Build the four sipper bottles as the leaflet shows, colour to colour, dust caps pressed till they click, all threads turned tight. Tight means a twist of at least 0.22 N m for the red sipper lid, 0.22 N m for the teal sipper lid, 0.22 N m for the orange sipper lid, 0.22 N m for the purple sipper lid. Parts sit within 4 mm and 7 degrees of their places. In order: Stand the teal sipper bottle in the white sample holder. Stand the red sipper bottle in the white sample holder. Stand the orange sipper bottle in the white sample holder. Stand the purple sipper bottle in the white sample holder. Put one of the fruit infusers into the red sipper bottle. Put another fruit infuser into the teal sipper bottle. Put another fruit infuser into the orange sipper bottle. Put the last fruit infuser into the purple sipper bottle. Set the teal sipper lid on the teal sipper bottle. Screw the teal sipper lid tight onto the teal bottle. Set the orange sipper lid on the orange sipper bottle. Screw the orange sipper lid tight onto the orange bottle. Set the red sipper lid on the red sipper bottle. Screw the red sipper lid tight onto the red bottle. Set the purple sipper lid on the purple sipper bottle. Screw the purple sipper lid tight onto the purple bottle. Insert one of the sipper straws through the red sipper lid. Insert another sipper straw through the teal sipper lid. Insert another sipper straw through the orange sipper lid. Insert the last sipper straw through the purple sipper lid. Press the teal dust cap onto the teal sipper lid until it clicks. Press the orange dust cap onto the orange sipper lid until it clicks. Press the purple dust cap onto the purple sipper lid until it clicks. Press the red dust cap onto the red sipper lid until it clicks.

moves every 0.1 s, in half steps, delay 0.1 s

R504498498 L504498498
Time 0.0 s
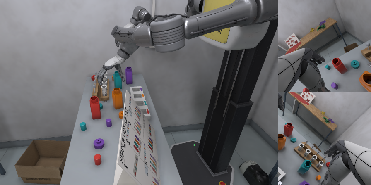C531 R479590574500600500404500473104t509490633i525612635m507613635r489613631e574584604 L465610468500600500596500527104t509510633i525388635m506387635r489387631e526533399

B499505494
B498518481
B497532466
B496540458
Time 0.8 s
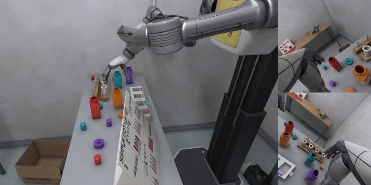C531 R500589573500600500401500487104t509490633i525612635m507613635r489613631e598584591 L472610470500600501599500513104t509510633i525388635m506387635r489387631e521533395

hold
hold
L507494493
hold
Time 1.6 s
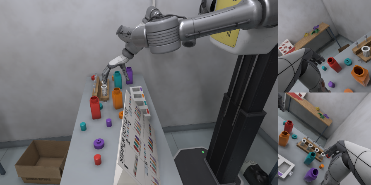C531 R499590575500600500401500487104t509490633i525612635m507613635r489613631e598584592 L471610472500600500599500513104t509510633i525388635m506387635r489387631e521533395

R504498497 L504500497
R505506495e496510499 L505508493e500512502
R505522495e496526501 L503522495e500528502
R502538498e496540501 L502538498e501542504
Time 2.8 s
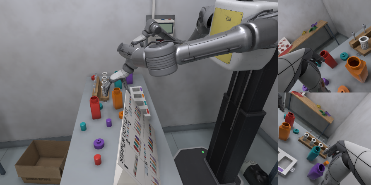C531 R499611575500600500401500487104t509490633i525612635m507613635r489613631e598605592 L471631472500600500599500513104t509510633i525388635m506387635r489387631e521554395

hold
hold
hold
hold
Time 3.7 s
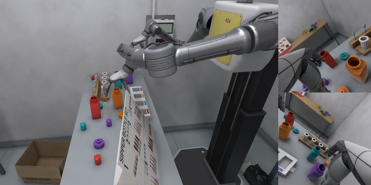C531 R499611575500600500401500487104t509490633i525612635m507613635r487571625e598605592 L471631472500600500599500513104t509510633i525388635m506387635r489387631e521554395

Rr502471451
Rr501494473
Rr501500490
Rr500501495
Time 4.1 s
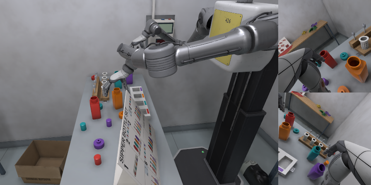C531 R499611575500600500401500487104t509490633i526612635m507613635r489542575e598605592 L471631472500600500599500513104t509510633i525388635m506387635r489387631e521554395

R489504494500498500500t501505501i500496501m500497500r500501497 L520496497
R461518484500496500500t501509501i500493501m500493500 L546492494500498500500
R431532473500492500500t502511500i500490500m500490500 L575488490500494500500
R407546465500488502500t502510500i500490500m500489500 L601486485500490500500
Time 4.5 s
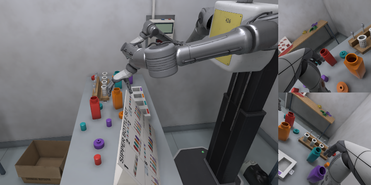C531 R490615572501600499401501484091t510499634i526604636m506606635r489543572e591606590 L480630471500600500599500515104t509510633i525388635m506387635r489387631e521553392

R394552461500484502500t502509500i500491499m500489500 L616484479500488500500
R392552459500484502500t502510500i500491500m500489500 L619482474500488498500e506510485
R403546463501486504500t502510500i500490500m500489500 L617482462498486498500
R424536470503490504500t500504500i500498500m500498500r500500499 L613480451498484498500e498482490
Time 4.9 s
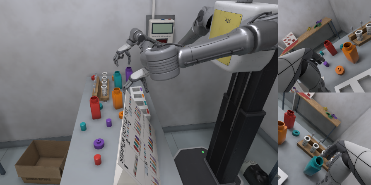C531 R467627564501600499404501472066t512511634i526592636m506592635r489543572e572606584 L504626466499600501597501525104t509510633i525388635m506387635r489387631e522554387

R454522479t501518499i499491500m500491499r500500497 L605480436497484496500e490442491
R482506491t500501500i500499500m500498500r500500499 L592480420497484496500e491426485
Rt500503500i500498500m500497500 L575480404498484498500e501442459
Rt499494500i500500499r500500502 L557480391498484498500e512450437
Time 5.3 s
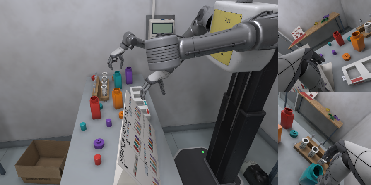C531 R461630562501600500404501470054t513517634i525588636m506587635r489543570e567606581 L524622449499600501593501536104t509510633i525388635m506387635r489387631e521542382

R502498498i500499500r500500501 L543484383497486496500e520444428
L537488382497488496500
L530498398498490498500
L522516427498492498500
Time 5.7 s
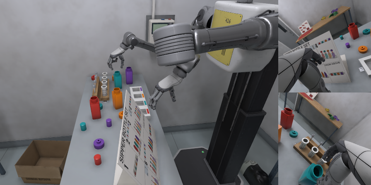C531 R461630562500600500404500470056t513515634i525587636m506588635r489543571e567606581 L532620425500600501590500544104t509510633i525388635m506387635r489387631e527533364

L515520459
L508510485
hold
hold
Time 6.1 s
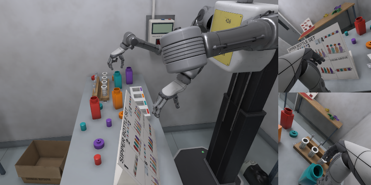C531 R461630562500600500404500471056t513515634i525587636m506588635r489543571e567606581 L533623420500600500589500546104t509510633i525388635m506387635r489387631e530535360

hold
hold
R503496495
R505496495 L503498495
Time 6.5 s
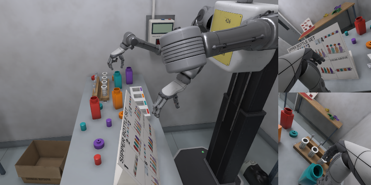C531 R461630562500600500404500471056t513515634i525587636m506588635r489543571e567606581 L533623420500600500589500546104t509510633i525388635m506387635r489387631e530535360

R505494495 L505498495
hold
hold
hold
R502520500
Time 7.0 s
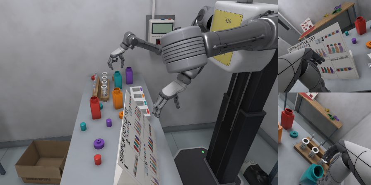C531 R461630561500600500404500471056t513515634i525587636m506588635r489543571e567606581 L534623420500600500589500546104t509510633i525388635m506387635r489387631e530535360

R502540500
R502546498
R502540498t500502500i500498500m500498500e505516481
R504524497t501505500i500495500m500495500
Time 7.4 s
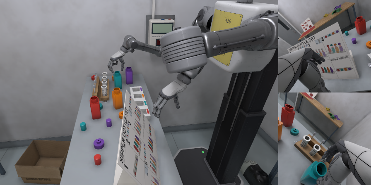C531 R461638561500600500404501470056t513515634i525587636m506587635r489543571e569609578 L534623420500600500589500546104t509510633i525388635m506387635r489387631e530535360

R504508497
Rt501504500i500495500m500495500
Rt501504500i500495500m500495500
Ri500494500m500495500
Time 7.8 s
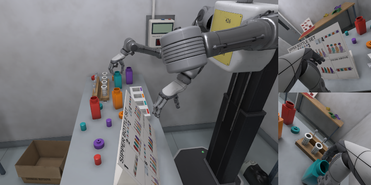C531 R461641561500600500404500470046t514520634i525582636m506582635r489543571e570609578 L534623420500600500589500546104t509510633i525388635m506387635r489387631e530535360

Rt501503500i500494500m500495500
Rt501503500i500494500m500495500
Rt501503500i500494500m500495500
Rt500501500i500499500m501500500
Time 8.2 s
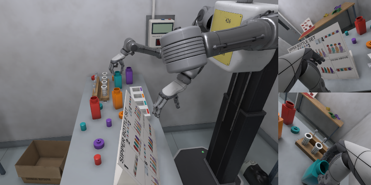C531 R461641561500600500404500471037t514522634i525575636m506576635r489543571e570609578 L534623420500600500589500546104t509510633i525388635m506387635r489387631e530535360

Rt501509499i500496499m500497499r500500499
Rt501519496i499493497m500493497r500500497
R502494498t502524494i499489497m499490496
R502474498t502522494r500500497
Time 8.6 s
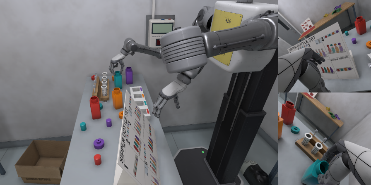C531 R461641561500600500404500471035t514524634i526574635m507576635r489543569e570609578 L534623420500600500589500546104t509510633i525388635m506387635r489387631e530535360

R502452498t502522494i498487497m500488496r500500497
R502444498t502522495r500500497
R502450500t502522495r500500497
R502468500t502522495r500501497
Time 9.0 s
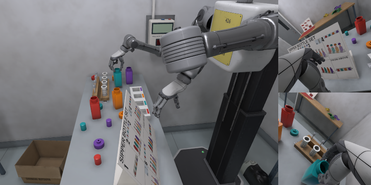C531 R461631561500600501404500471034t514524634i526573635m507575635r489544566e567606580 L534623420500600500589500546104t509510633i525388635m506387635r489387631e530535360

Rt502523494i499488497m499489497r500501497
Rt502523494i499489497r500501497
Rt502523494
R505496493t502523494r500501498
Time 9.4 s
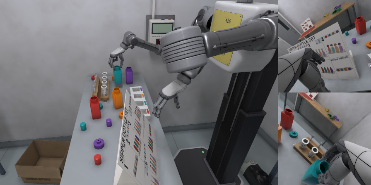C531 R461629561500600500404500471034t514524634i526573635m506575635r489545562e567606581 L533623420500600500589500546104t509510633i525388635m506387635r489387631e530535360

R518494473t502523494
R536494447500502500500t502523494r500502499
R552494420500506500500t502523494
R563492400500510498500t502523494
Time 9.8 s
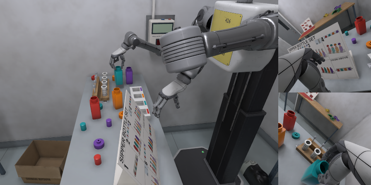C531 R466629554500600500404500472034t514524634i526573635m506575635r489546560e571610578 L533623420500600500589500546104t509510633i525388635m506387635r489387631e530535360

R567492394500512498500t502523494
R567490392500512498500t502523494e515542441
R565492394500514498500t502523494
R565492392500514498500t502523494
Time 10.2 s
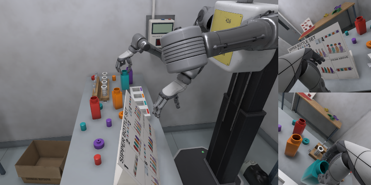C531 R480627531500600500402500481034t514524634i526573635m506575635r489547560e575619566 L534623420500600500589500546104t509510633i525388635m506387635r489387631e530535360

R567492392502514498500t502523494
R567492394502512498500t502523494
R567496394499510496500t502523494
R564502398499510496500t502523494
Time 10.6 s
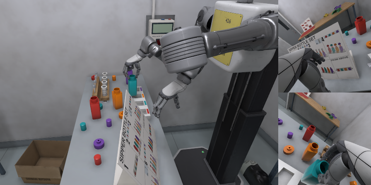C531 R494626508501600501400501491034t514524634i526573635m506575635r489547560e578626550 L534623420500600500589500546104t509510633i525388635m506387635r489387631e530535360

R550514421500508498500t502523494m500489496
R532524448t502523494
R516518477t502523494
R505506495500500498500t502523494
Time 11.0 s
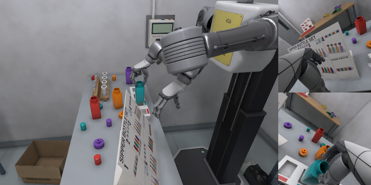C531 R504629493502600500400502496034t514524634i526573635m507575635r489547560e582629542 L534623419500600500589500546104t509510633i525388635m506387635r489387631e530535360

R502500500t502523494
Rt502523494i498489497
Rt502523494
Rt502523494
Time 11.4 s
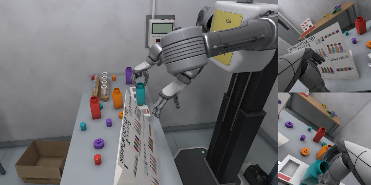C531 R504630493502600500400502496034t514524634i526573635m507575635r489547560e581629541 L534623420500600500589500546104t509510633i525388635m506387635r489387631e530535360

R502500502t502523494
R503500504t502523494
Rt502523494
Rt502523494
Rt502523494
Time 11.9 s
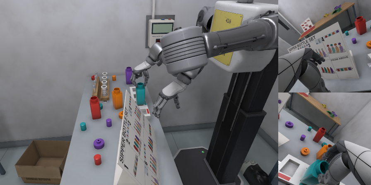C531 R504630493502600500400502496034t514524634i526573635m507575635r489547560e582629542 L534623420500600500589500546104t509510633i525388635m506387635r489387631e530535360

Rt502523494
R500500502t502523494
R496504503t502523494
R494506503t502523494
R496506503t502523494
R500508502t502523494
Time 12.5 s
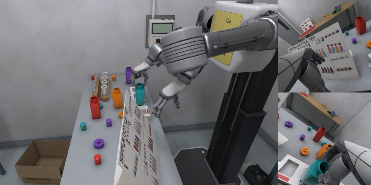C531 R503631494503600500400503496034t514524634i526573635m507575635r489547560e582629542 L534623420500600500589500546104t509510633i525388635m506387635r489387631e530535360

R502510502t502523494
R504510499500500502500t502523494
R504508499t502523494
R504508499t502523494
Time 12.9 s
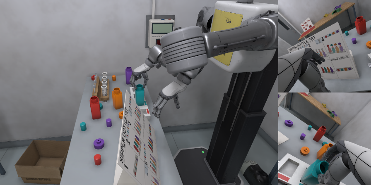C531 R503634494502600500400502496034t514524634i526573635m507575635r489547560e584629543 L534623420500600500589500546104t509510633i525388635m506387635r489387631e530535360

R504510497502500502500t502523494
R506510497t502523494
R506510499t502523494
R504510499t502523494
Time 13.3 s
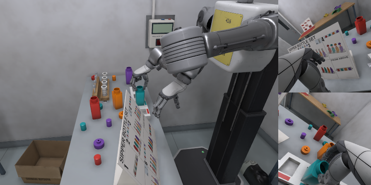C531 R503636493501600501400501496034t514524634i526573635m507575635r489547560e586630543 L534623420500600500589500546104t509510633i525388635m506387635r489387631e530535360

R502508500t502523494
R502508502t502523494
R502508502t501516497i499493499m500493498
Rt500504500i500498500m500498500
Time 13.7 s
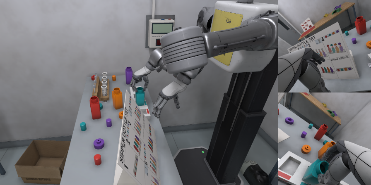C531 R503639493501600501400501496034t514524634i526573635m507575635r489547560e587630543 L534623420500600500589500546104t509510633i525388635m506387635r489387631e530535360

R502498500t500499500i500501500m500501500
hold
Rt500500499i500501500m500501500
Rt500500499i500501500m500501500
Rt500497500i500504500m500504500
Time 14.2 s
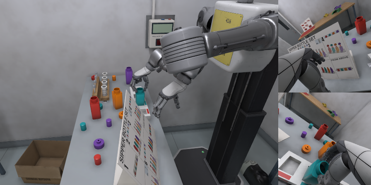C531 R503639493501600501400501496038t514522634i526575636m507577636r489547560e587630543 L534623420500600500589500546104t509510633i525388635m506387635r489387631e530535360

Rt499494500i500508499m500507499r500498504
Rt499495501i500507500r500497507
Rt500499500m500503500r500497507
R502496500t500501500r500499506
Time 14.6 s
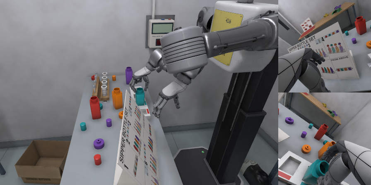C531 R503639493501600501400501496050t513517634i526583636m507584635r489544566e587630543 L534623420500600500589500546104t509510633i525388635m506387635r489387631e530535360

R498476498500498500500t500498500i500504500m500504501r500500504
R491452497500494500500m500504500r500500503
R461448486500490500500e428484492
R424458472500486500500
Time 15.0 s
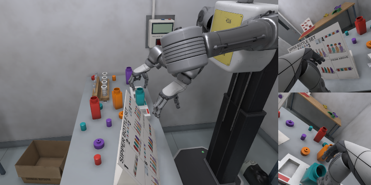C531 R499631492501600501400501492056t513515634i526586636m507587635r489544571e579628542 L534623420500600500589500546104t509510633i525388635m506387635r489387631e530534360

R401476466500482500500
R392492461498478500500
R392498461498476502500
R393500463498476502500
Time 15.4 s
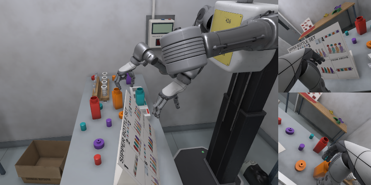C531 R476629483502600502403502476056t513515634i526587636m507587635r489544571e558621538 L533623419500600500589500546104t509510633i525388635m506387635r489387631e530535360

R393502463496478503500
R392502461497478505500
R392502461497480505500
R394502463497482505500
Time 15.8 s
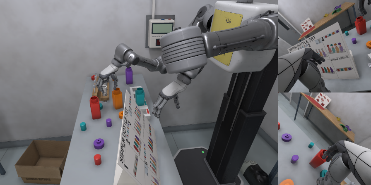C531 R452629475502600501408502460056t513515634i526587636m507587635r489544571e540610533 L534623420500600500589500546104t509510633i525388635m506387635r489387631e530535360

R414500470499488504500
R438500478499492504500
R466498489
R489498498
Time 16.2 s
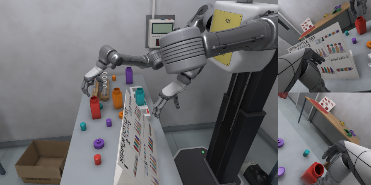C531 R437630470501600501411501454056t513515634i526587636m507587635r489544571e530602527 L533623419500600500589500546104t509510633i525388635m506387635r489387631e530535360

R502500502498500502500
hold
hold
R500516500
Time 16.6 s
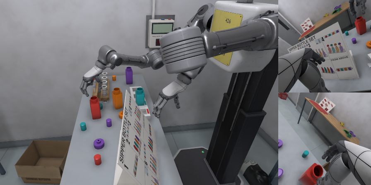C531 R437630470500600500411500454056t513515634i526587636m507587635r489544571e531602527 L534623420500600500589500546104t509510633i525388635m506387635r489387631e530535360

R502536500
R502546502
R502544502t500502500i499499500m500499500
R504528499t501505500i499495500m500496500
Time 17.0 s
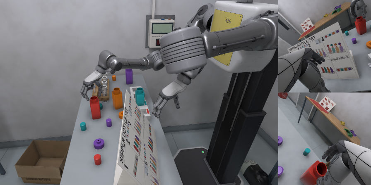C531 R437639470500600500411500454056t513515634i526587636m507587635r489544571e533604527 L534623420500600500589500546104t509510633i525388635m506387635r489387631e530535360

R504512499t501506500m500495500
Ri500495500m500495500
Rt501504500i500495500m500495500
Rt501504500i500495500m500495500
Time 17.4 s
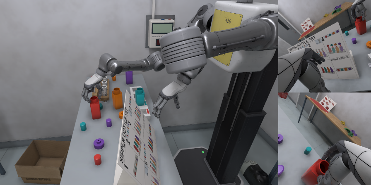C531 R437641470500600500411500454044t514521634i525581636m507581635r489544571e533605526 L534623420500600500589500546104t509510633i525388635m506387635r489387631e530535360

Rt501504500i500495500m500495500
Rt501504500i500494500m500495500
Rt500501500i500494500m500495500
Rt500503499i500498499m500499499
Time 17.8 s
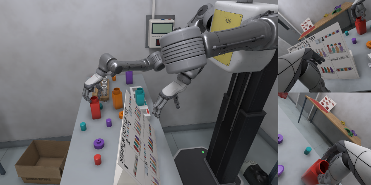C531 R437641470500600500411500454037t514523634i525575636m507576636r489544571e533605526 L534623420500600500589500546104t509510633i525388635m506387635r489387631e530535360

Rt501513497i500496498m500496498r500500498
Rt502522494i499493497m500493497r500500497
R502496502t502524494i499489498m500490497r500500497
R502478500t502522495r500500497
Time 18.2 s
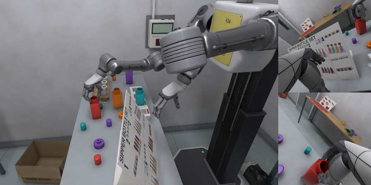C531 R437641470500600500411500454034t515526633i526576635m507576635r489544568e533605526 L534623420500600500589500546104t509510633i525388635m506387635r489387631e530535360

R502456500t502521495i498488498r500500497
R502446500t501521495i498488497m499489497r500500497
R504450501t502521495r500501497
R502464500t502521494r500501497
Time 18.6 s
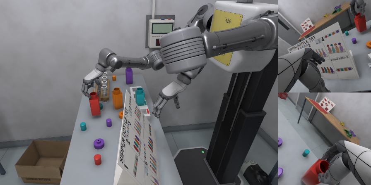C531 R437631470500600500411500454034t514526634i526575635m506576635r489544565e531602527 L534623420500600500589500546104t509510633i525388635m506387635r489387631e530535360

Rt502522494m500490497r500501497
Rt502522494r500501497
Rt502522494
R506498501t502522494r500501499
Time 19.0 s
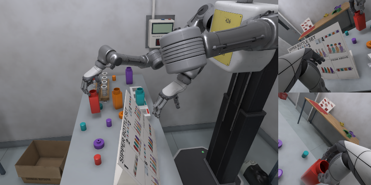C531 R437629470500600500411500454034t514526634i526575635m506576635r489545561e530602527 L534623420500600500589500546104t509510633i525388635m506387635r489387631e530535360

R529496501t501522494r500501499
R559494502500502500500t501522494
R592494503500504500500t501522494e547542525
R616494503500506500500t501522494
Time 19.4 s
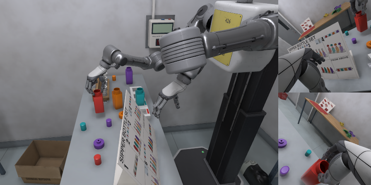C531 R448629470499600500411499455034t514526634i526575635m506576635r489546560e538608531 L533623419500600500589500546104t509510633i525388635m506387635r489387631e530535360

R628494503500506498500t501522494
R632494502500506498500t501522494
R630494503502506498500t501522494
R630494501502506498500t501522494
